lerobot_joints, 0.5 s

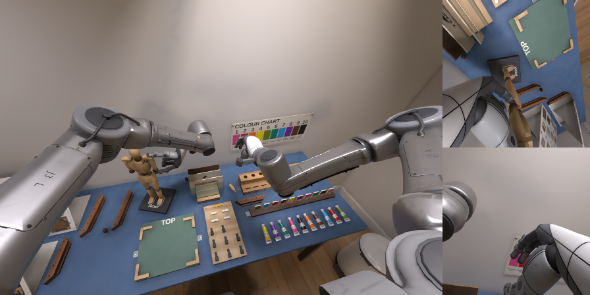R joints 65 69 -101 134 -10 -74 136, 595 -202 332, 47 23 -85, 87 -30 40, 42, tips 14 21 134, 26 79 135, 7 80 135, -11 44 71. L joints 91 13 -111 69 90 -104 -10, 640 144 297, -9 100 -3, -8 2 100, 62, tips 10 3 134, 16 -102 136, 7 -48 68, -12 -47 60. Torso joints 859. Base. Head -13 42. Camera 139 -21 804, 72 -17 -67, -23 -97 0
{"right_j1.pos": 65.3, "right_j2.pos": 69.2, "right_j3.pos": -101.1, "right_j4.pos": 133.5, "right_j5.pos": -9.9, "right_j6.pos": -74.4, "right_j7.pos": 136.1, "right_grip.pos": 41, "right_thumb_x.pos": 13.8, "right_thumb_y.pos": 21.4, "right_thumb_z.pos": 134.3, "right_index_x.pos": 25.9, "right_index_y.pos": 79.4, "right_index_z.pos": 135.0, "right_middle_x.pos": 7.0, "right_middle_y.pos": 79.9, "right_middle_z.pos": 135.2, "right_ring_x.pos": -10.7, "right_ring_y.pos": 43.5, "right_ring_z.pos": 71.0, "left_j1.pos": 90.9, "left_j2.pos": 12.6, "left_j3.pos": -110.9, "left_j4.pos": 68.9, "left_j5.pos": 89.7, "left_j6.pos": -103.9, "left_j7.pos": -10.5, "left_grip.pos": 59, "left_thumb_x.pos": 9.8, "left_thumb_y.pos": 2.7, "left_thumb_z.pos": 134.3, "left_index_x.pos": 16.5, "left_index_y.pos": -102.0, "left_index_z.pos": 135.8, "left_middle_x.pos": 6.9, "left_middle_y.pos": -48.3, "left_middle_z.pos": 68.0, "left_ring_x.pos": -11.6, "left_ring_y.pos": -46.9, "left_ring_z.pos": 60.2, "t1.pos": 858.8, "forward.pos": 0.0, "left.pos": 0.0, "turn_left.pos": 0.0, "pan.pos": -13.1, "tilt.pos": 42.1}

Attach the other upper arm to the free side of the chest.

{"right_j1.pos": 65.3, "right_j2.pos": 69.2, "right_j3.pos": -101.1, "right_j4.pos": 133.5, "right_j5.pos": -9.9, "right_j6.pos": -74.3, "right_j7.pos": 136.1, "right_grip.pos": 41, "right_thumb_x.pos": 13.6, "right_thumb_y.pos": 22.1, "right_thumb_z.pos": 133.7, "right_index_x.pos": 26.6, "right_index_y.pos": 79.9, "right_index_z.pos": 135.0, "right_middle_x.pos": 7.0, "right_middle_y.pos": 80.2, "right_middle_z.pos": 135.2, "right_ring_x.pos": -11.2, "right_ring_y.pos": 43.5, "right_ring_z.pos": 70.3, "left_j1.pos": 90.5, "left_j2.pos": 12.7, "left_j3.pos": -110.4, "left_j4.pos": 68.5, "left_j5.pos": 89.9, "left_j6.pos": -103.6, "left_j7.pos": -10.6, "left_grip.pos": 45, "left_thumb_x.pos": 8.3, "left_thumb_y.pos": -14.2, "left_thumb_z.pos": 135.5, "left_index_x.pos": 17.3, "left_index_y.pos": -86.1, "left_index_z.pos": 137.5, "left_middle_x.pos": 6.9, "left_middle_y.pos": -48.1, "left_middle_z.pos": 67.9, "left_ring_x.pos": -11.6, "left_ring_y.pos": -46.9, "left_ring_z.pos": 60.2, "t1.pos": 858.8, "forward.pos": 0.0, "left.pos": -0.1, "turn_left.pos": 0.0, "pan.pos": -13.0, "tilt.pos": 42.1}
